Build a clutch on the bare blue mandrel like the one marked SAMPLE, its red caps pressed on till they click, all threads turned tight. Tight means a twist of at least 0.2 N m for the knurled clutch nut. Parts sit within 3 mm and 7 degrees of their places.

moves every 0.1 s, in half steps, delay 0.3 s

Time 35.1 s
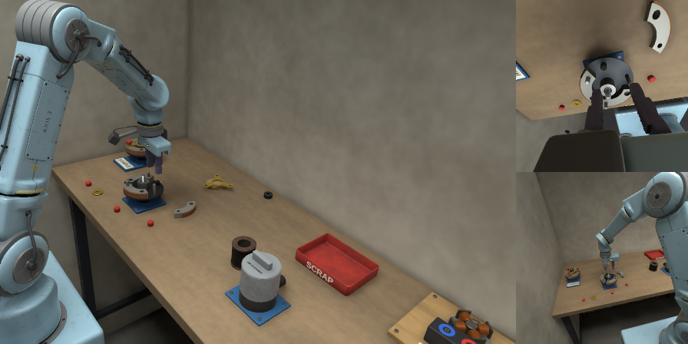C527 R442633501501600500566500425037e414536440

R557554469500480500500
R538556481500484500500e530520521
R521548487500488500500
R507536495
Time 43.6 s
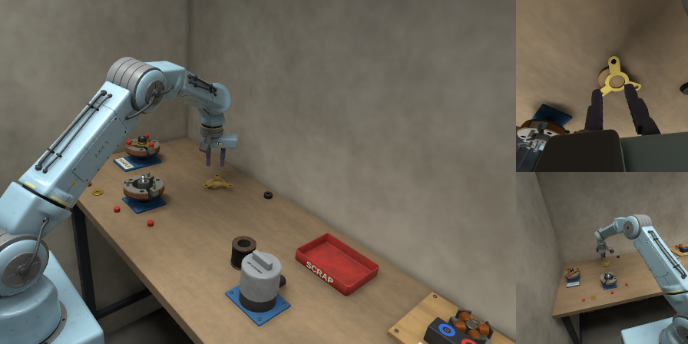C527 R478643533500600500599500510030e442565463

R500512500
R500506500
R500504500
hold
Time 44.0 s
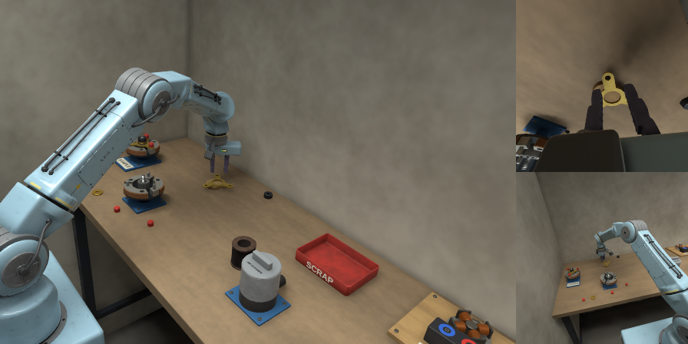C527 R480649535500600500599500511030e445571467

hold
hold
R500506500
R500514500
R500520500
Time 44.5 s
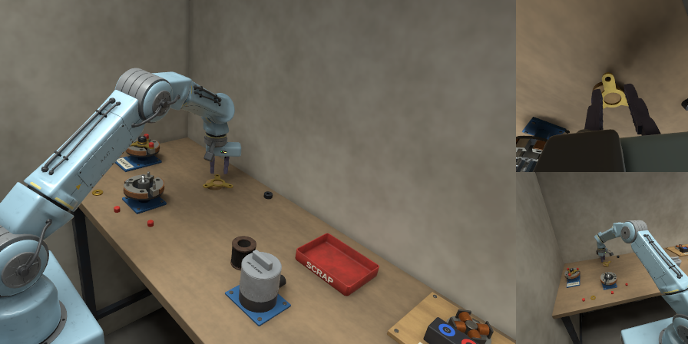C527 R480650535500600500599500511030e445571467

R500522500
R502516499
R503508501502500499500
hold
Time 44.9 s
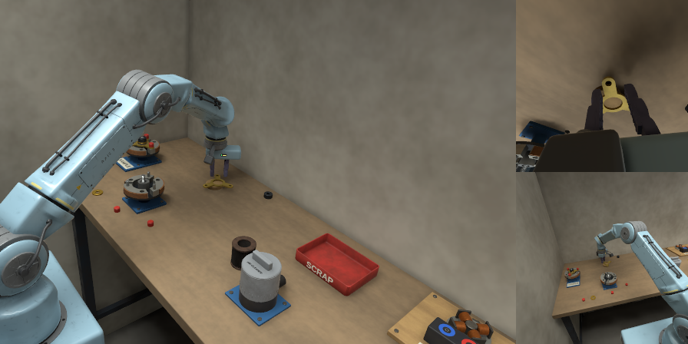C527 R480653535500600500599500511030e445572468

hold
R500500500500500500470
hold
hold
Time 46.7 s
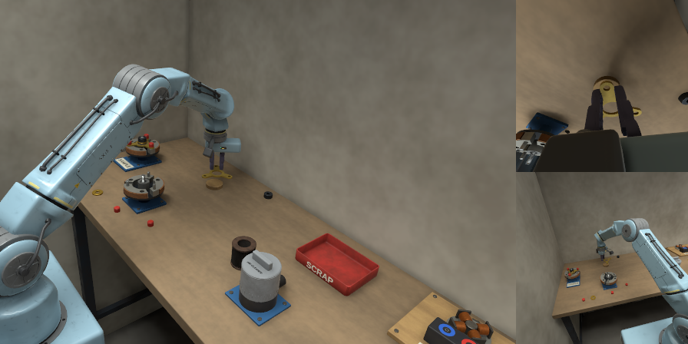C527 R479645534501600501600499510017e444569466

R419472448500510500500
R417480447500510500500
R416486445498510501500
R415492443498510501500
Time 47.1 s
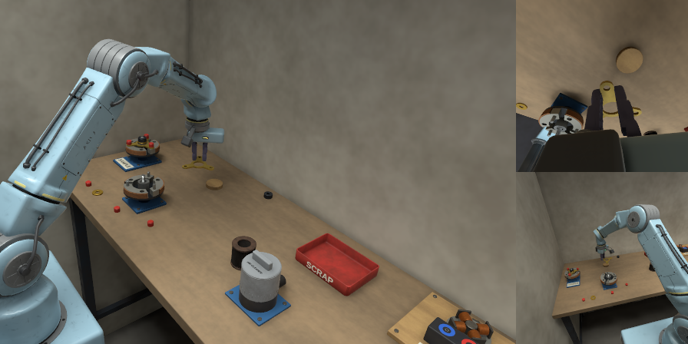C527 R465635525501600501600499503017e435555458

R417496447500510500500
R426500454500510500500
R439504460498508501500
R459512473
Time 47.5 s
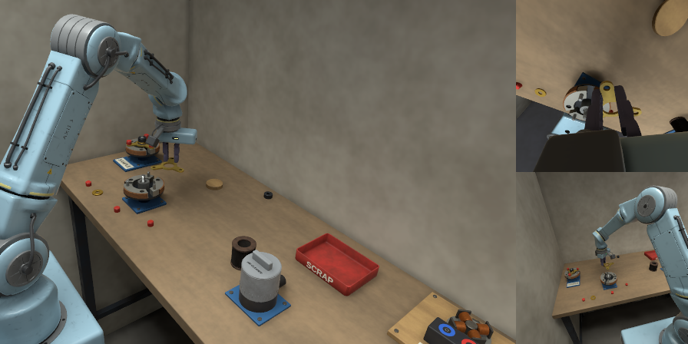C527 R447633513501600501600499495017e424543447

R474518484
R487518494500500500500
R497516497
R500510500
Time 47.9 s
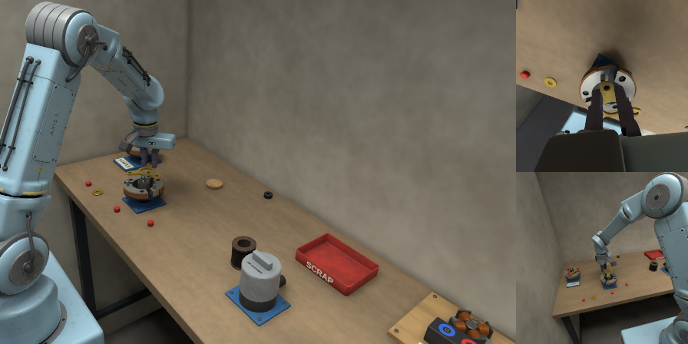C527 R435634506500600500600500491017e417538441

hold
R500500500
hold
hold
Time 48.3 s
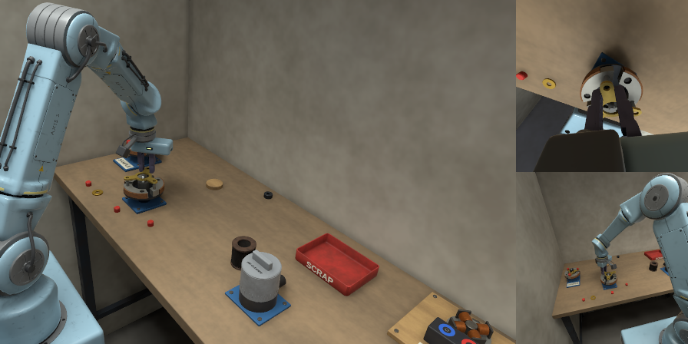C527 R434637506500600500600500490017e417538442

hold
R500502500500502500500
R501504502
R503508501500502500500
R502510499
R499512498
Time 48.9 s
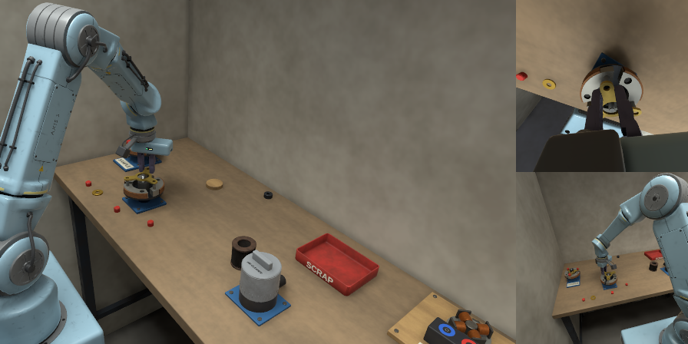C527 R434638506500600501599500490017e417538442

R500514500
R500514500
R500512500
R500508500
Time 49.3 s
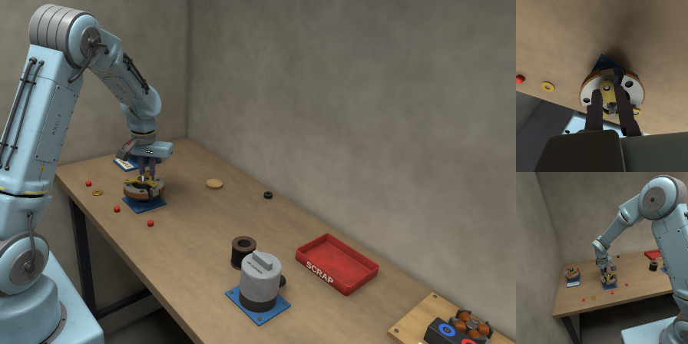C527 R434640506500600501599500489017e417539443

hold
R500502500
hold
hold
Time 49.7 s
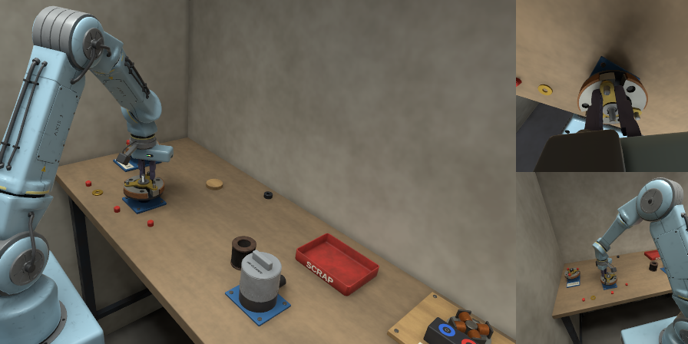C527 R434642506501600501599500489017e418540445

hold
R500502500500502500510
R500502500500502500507
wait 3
R500498500
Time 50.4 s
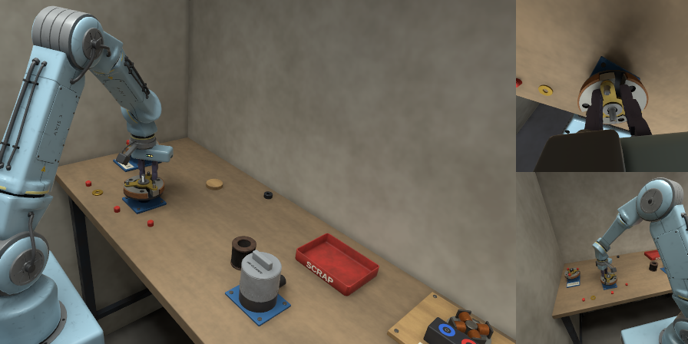C527 R434642506501600501599500488024e418540445

R498496501
R498490501
R500484500
R500474500
R498464501
R478466504
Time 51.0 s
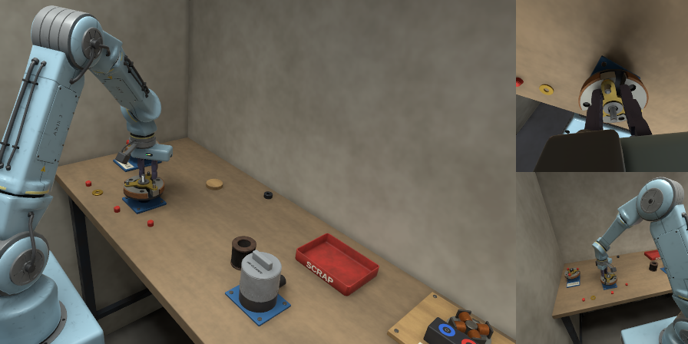C527 R434642506500600501599500488024e417540444

R454476509500504500504
R429490515498508501500
R411498520498510501500
R401508522500512500500
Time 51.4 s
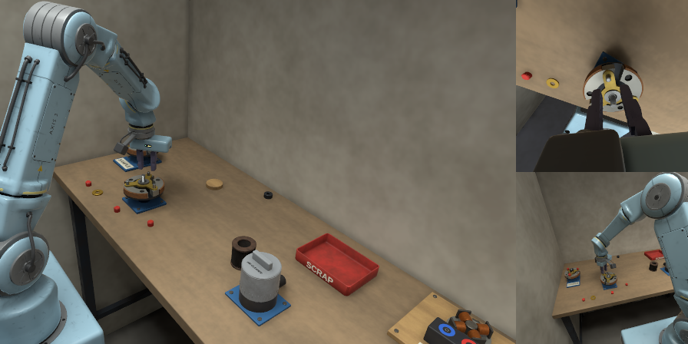C527 R432635506501600501599500488024e415537441

R399516521500512500500
R400526520500512500500
R405536520500512500500
R423544517500510500500
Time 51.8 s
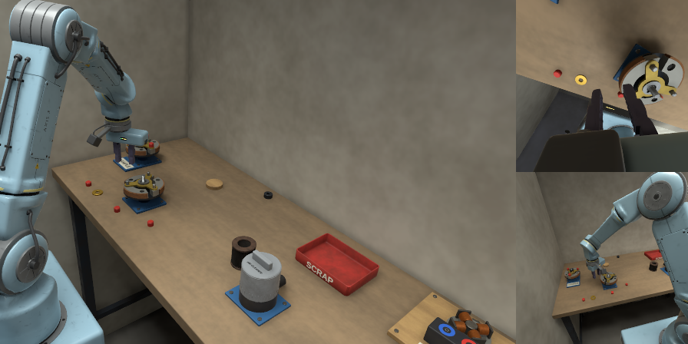C527 R414634510500600500598500481028e408537443

R441550513500510500500
R462548507500508500500
R480542504501506502500
R494530502
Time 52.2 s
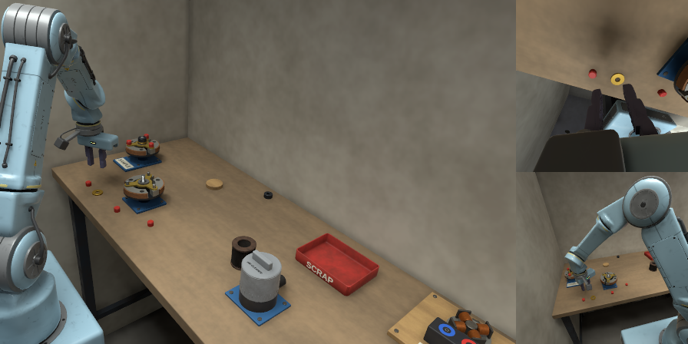C527 R394641515501600500596499472028e400541451

R498520501
R500510500
hold
R500502500
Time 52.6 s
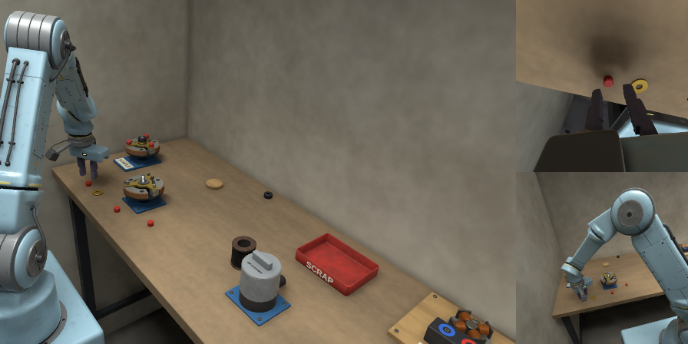C527 R388651516500600500595500468028e397545457

hold
hold
R502506499499500498500
R502514499
R502520499
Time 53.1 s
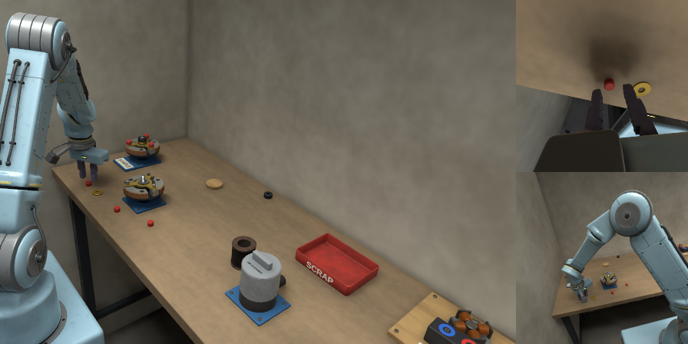C527 R388652516500600500595500468028e397546457

R504522499
R502516499
hold
R500502500
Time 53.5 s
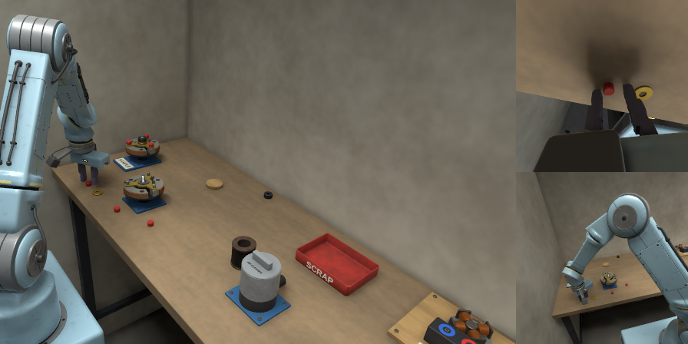C527 R388655516501600500595499468028e397547459

R500502500502500499472
hold
R500498500500500500500
hold
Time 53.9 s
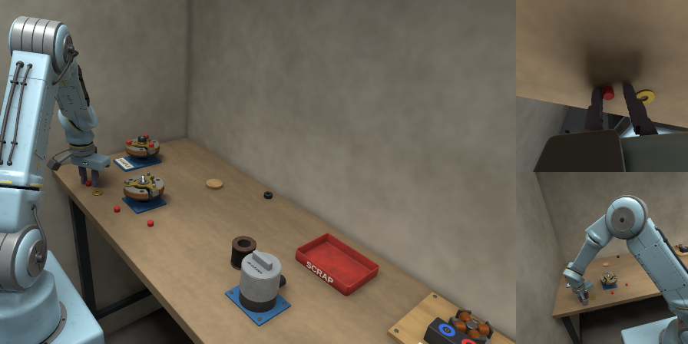C527 R389657516501600500595499468028e397548460

hold
hold
hold
hold
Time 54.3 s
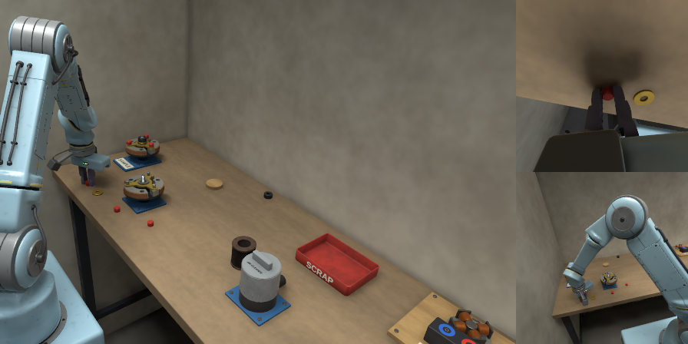C527 R389657516501600501595499468015e397547460

R500494500
R500486500
R504472499
R507458495
R519446488
R533442480
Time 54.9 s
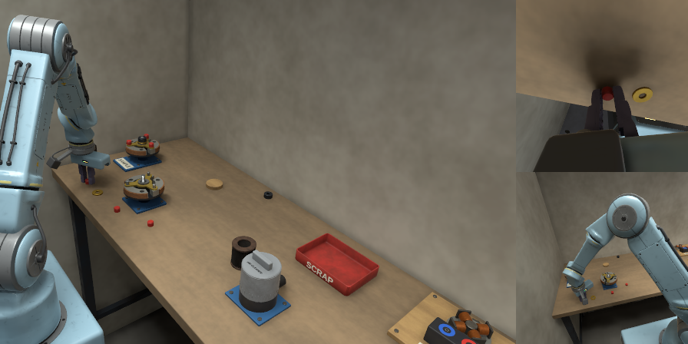C527 R389655516501600501595499468015e397547459

R551442467
R567448456
R580460451
R587472448
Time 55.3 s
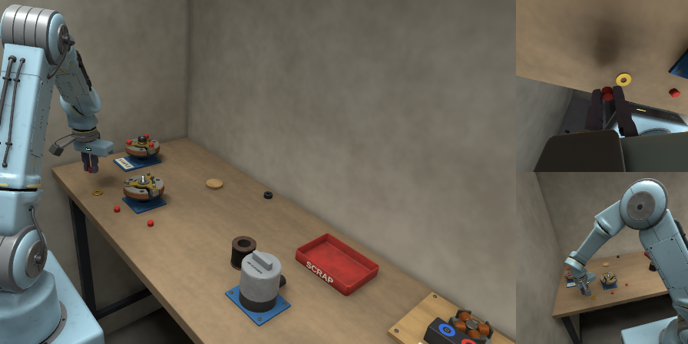C527 R394643512501600501595499468015e399541451

R583484448
R569494456
R554500468
R540504476
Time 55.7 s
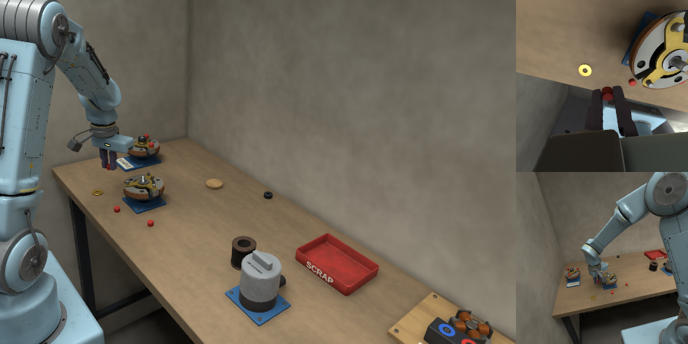C527 R412635501501600501595499468015e405535438

R524508484
R514508492
R506508498
hold
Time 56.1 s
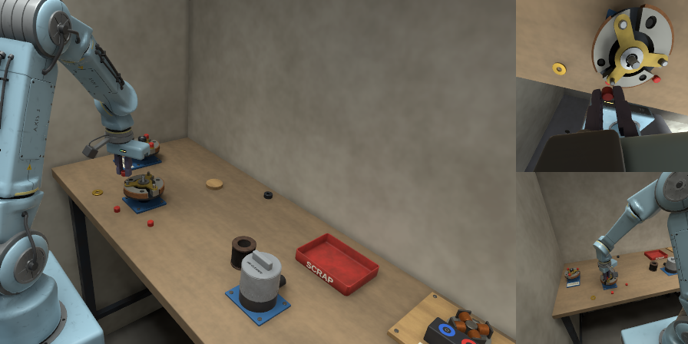C527 R422635494501600500595499468015e408533432

R500502500
hold
hold
R500502500
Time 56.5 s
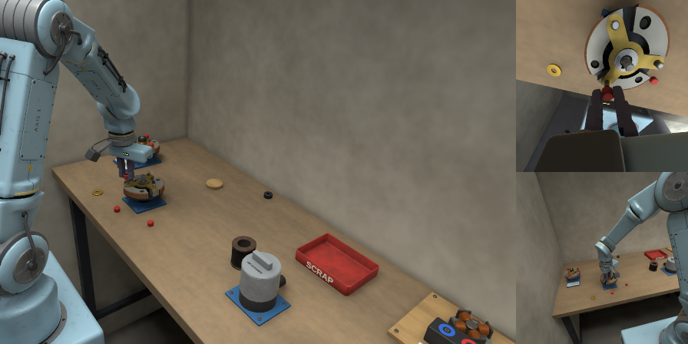C527 R424636493501600500595499468015e409533433

R500506500
R500510500
R500512500
R500514500
R500514500
R500512500
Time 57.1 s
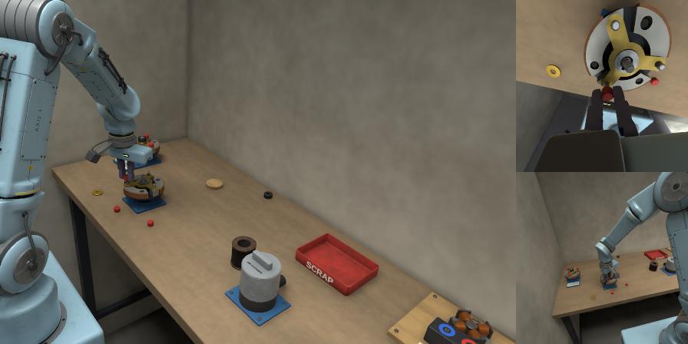C527 R424638493501600500595499468015e409533433

R500510500
hold
hold
R500500500500500500510
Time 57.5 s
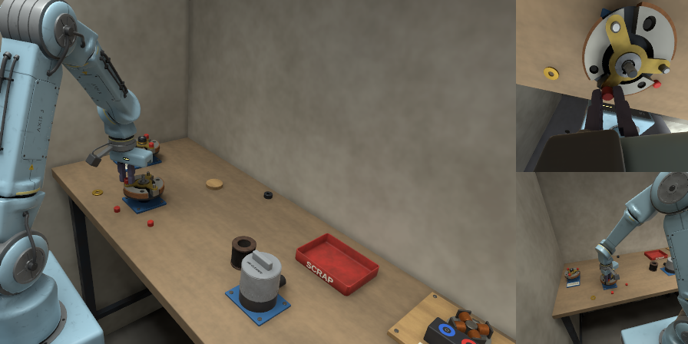C527 R424640493501600500595499468015e410534435

R500500500500500500507
hold
hold
R498498501
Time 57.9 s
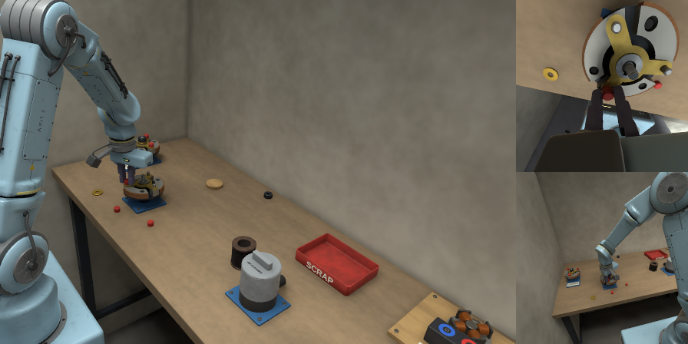C527 R424640493501600500595499468019e410534435

R498496501
R498490501
R498480501
R504480499500498500478
R513492495
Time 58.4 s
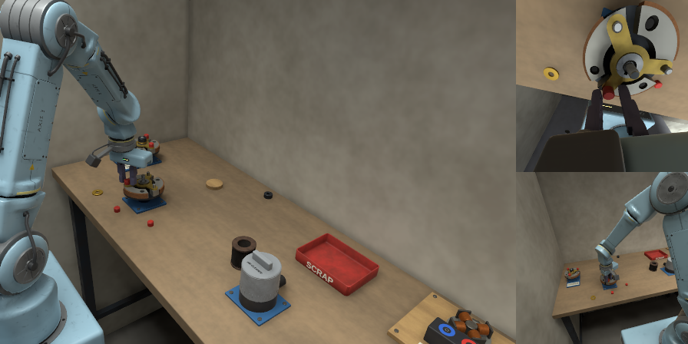C527 R423640494501600500595499468022e410534435

R516500496
R507502497
R502506499
R500514500
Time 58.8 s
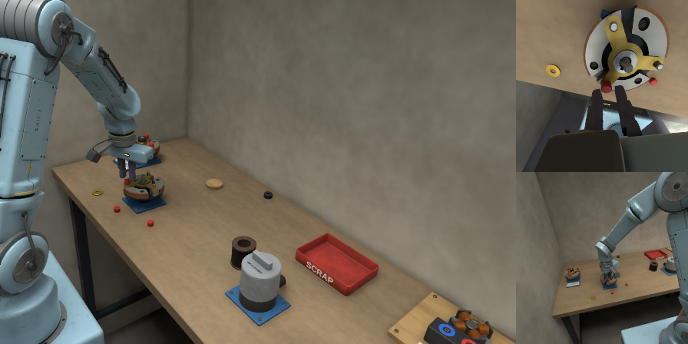C527 R425637493501600500595499468012e410533433

R500518500
R500520500
R500526500
R500532500
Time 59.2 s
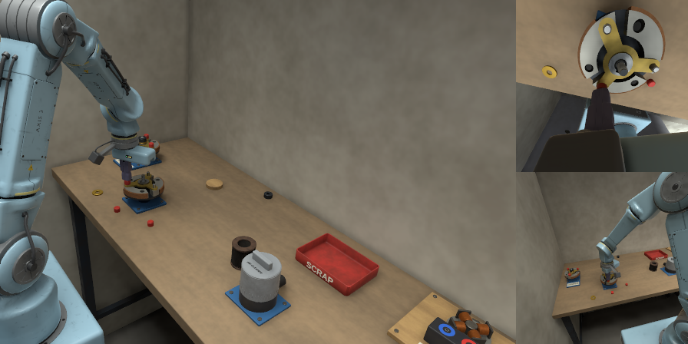C527 R426638493501600500595499468000e410533433

R500534500
R502536499
hold
hold
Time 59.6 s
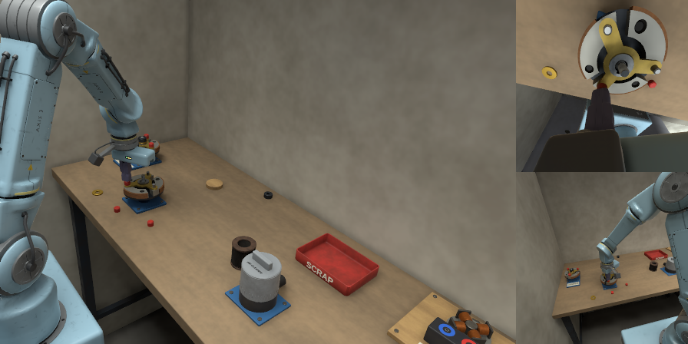C527 R425638493501600501595499468000e410533434

R502528499
R500518500
R500500500
R499480498
R491462488506500500500
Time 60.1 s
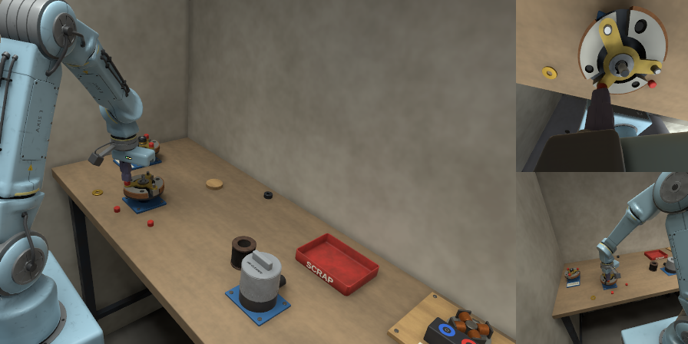C527 R425638493501600501595499468000e410533434

R482458475516500496528
R468488457525500492500
R460528447531500490500
R469556460528502489500
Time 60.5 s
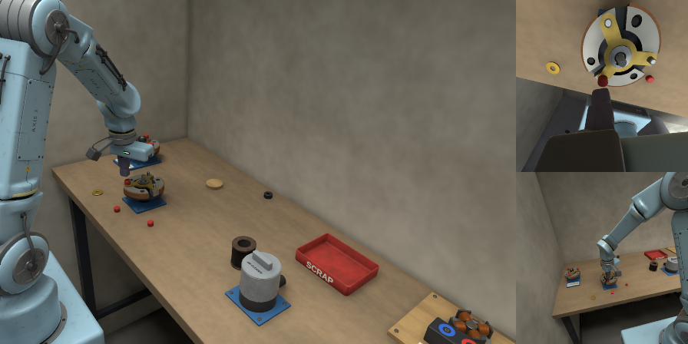C527 R424633491502600504595500468000e409532430

R483570479526500490500
R492564497517498495500
R497552503508500499500
R503536507
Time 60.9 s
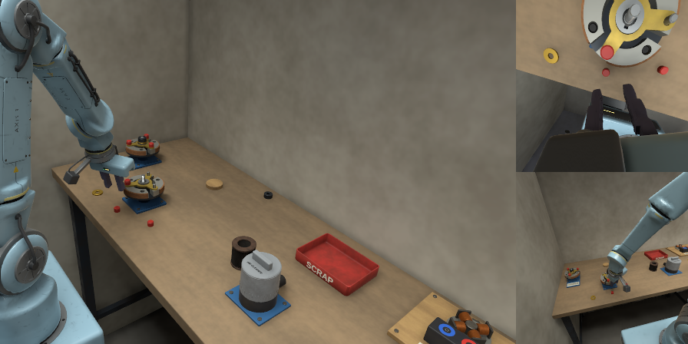C527 R417640482510596524595499468028e403528418

R503524507
R502514506
R501508504
hold
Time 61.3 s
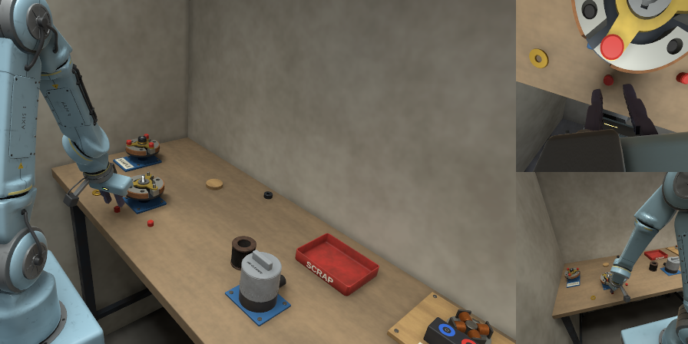C527 R417650483511595530595499468028e402531428

hold
R501508502
R501514504
R504520505
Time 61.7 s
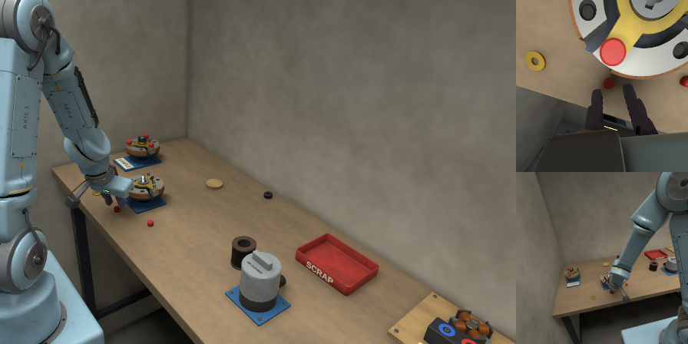C527 R417652484511595530595499468028e402532431

R507522506
R504516505
R501508502
R500502500
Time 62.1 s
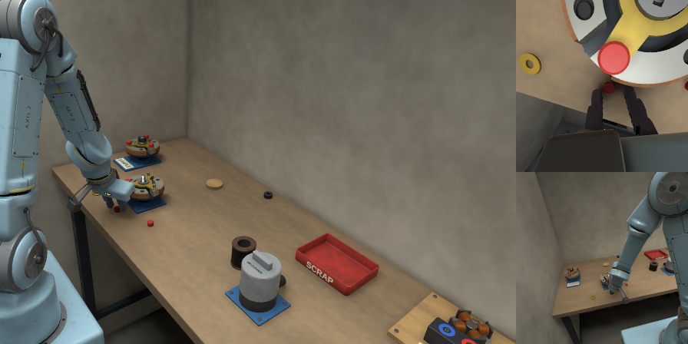C527 R418655484511595530595499468028e401533435

hold
R500500500501500502472
hold
hold
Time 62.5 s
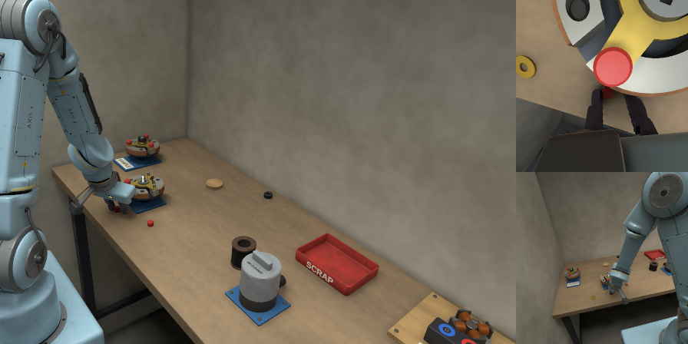C527 R418657485511595530595499468028e401534438

hold
hold
hold
hold
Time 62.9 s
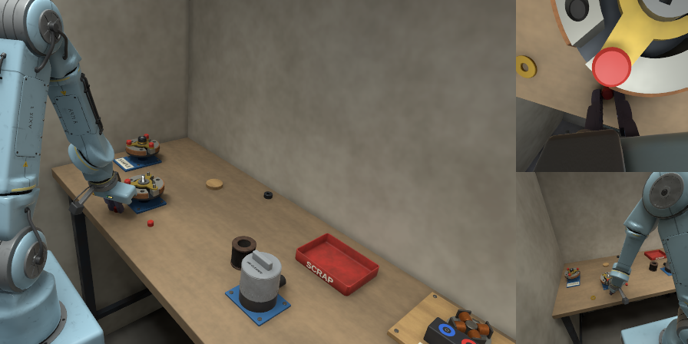C527 R418657485510595530595500468015e402534438

hold
R500494500
R500486500
R500474500
R500462500
R500448500
R503440501
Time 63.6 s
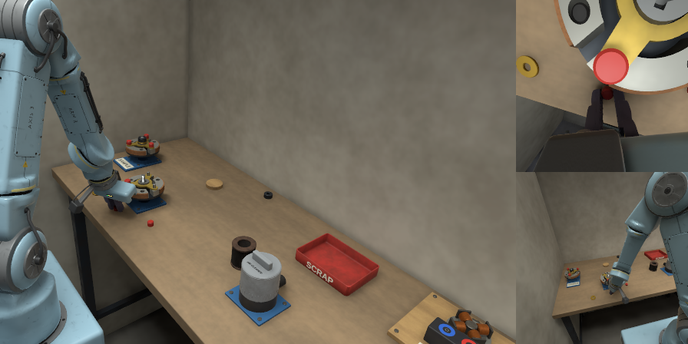C527 R418655485510595530595500468015e403534436

R510430505
R525428509
R552450518
R574476524500498500500
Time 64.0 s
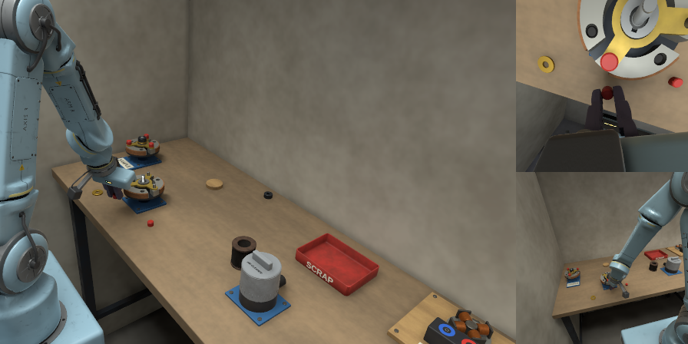C527 R418645485511595530595500468015e405529424

R577494526
R566502521
R549508515
R534510510e515506522
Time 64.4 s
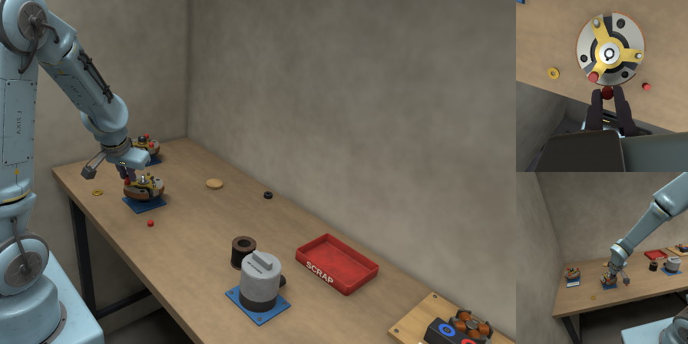C527 R429633488510595530595500468015e407528417

R519512505e508504516
R508512503
R504508500
hold
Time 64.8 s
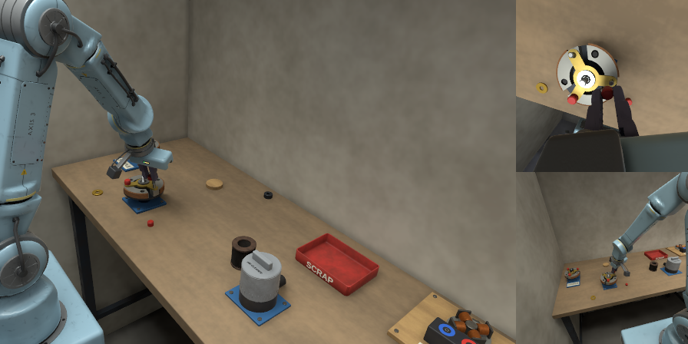C527 R441635492510595530595500468015e413530422

hold
hold
R500504500
R500506500
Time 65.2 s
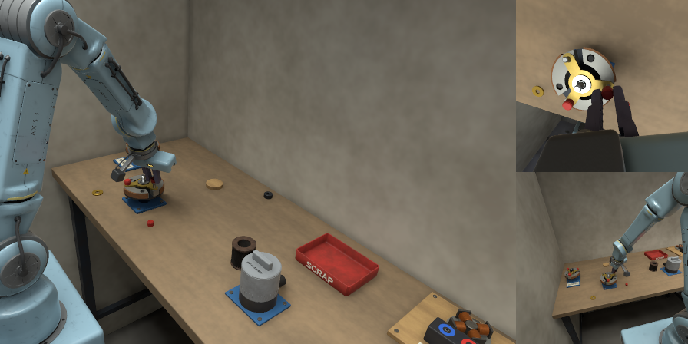C527 R442636492510595530595500468015e414531423

R500510500
R500512500
R500514500
R500514500
R500510500
